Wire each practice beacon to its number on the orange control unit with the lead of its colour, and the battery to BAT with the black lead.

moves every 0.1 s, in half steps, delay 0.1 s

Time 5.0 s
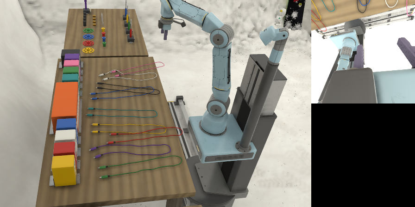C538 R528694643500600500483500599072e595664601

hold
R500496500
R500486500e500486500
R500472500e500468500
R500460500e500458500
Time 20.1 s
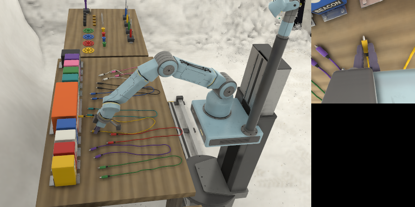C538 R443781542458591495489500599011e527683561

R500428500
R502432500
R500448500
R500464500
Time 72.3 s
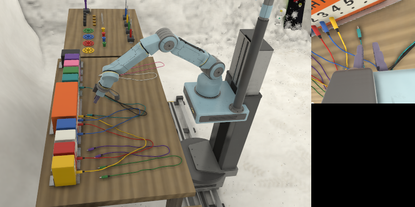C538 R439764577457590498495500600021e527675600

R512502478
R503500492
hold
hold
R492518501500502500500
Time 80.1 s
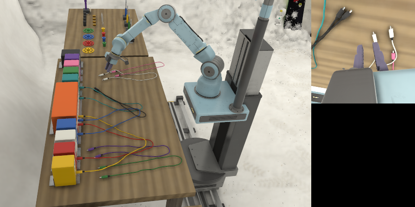C538 R447764664462590479451500587021e531669677

R519500546500492498500
R509500522
hold
hold
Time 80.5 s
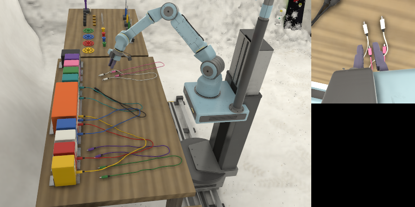C538 R449764670464591478448500585021e534670682

R500500500
R500502500
R492518497
R485536492500498500500
R476560486500496500500
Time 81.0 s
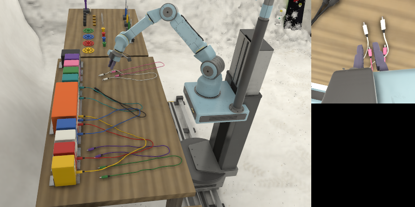C538 R448767670464591478447500585021e533671682

R470574485500494502500
R474570486498494502500
R480552489
R487532494500498500500
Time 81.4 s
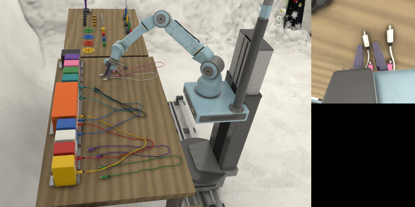C538 R442782667464590475444501583021e523684683

R493520495
R498508498
hold
hold
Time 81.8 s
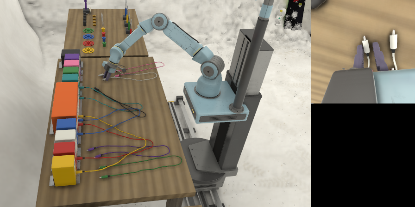C538 R441785666465590475443501582021e522686683

hold
R500500500500500500479
hold
hold
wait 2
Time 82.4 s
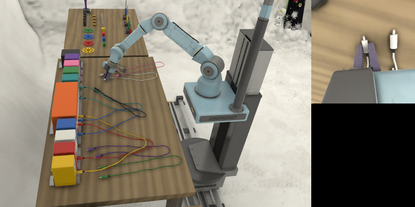C538 R441785666465590475443500582011e522686683

hold
hold
hold
R500482500
R500462500
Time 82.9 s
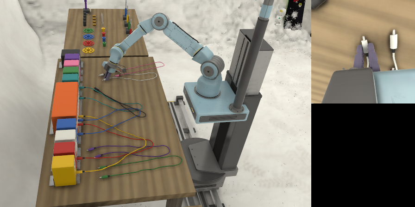C538 R441784666465590475443501582011e522685683

R500434498
R499420492500502500500
R495420469500506500500
R489434442500508500500
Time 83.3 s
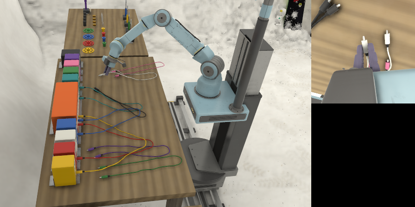C538 R441770664464590476445500583011e526675678

R485460419500510500500
R483486408500514500500
R482498402500514500500
R484500400500514500500
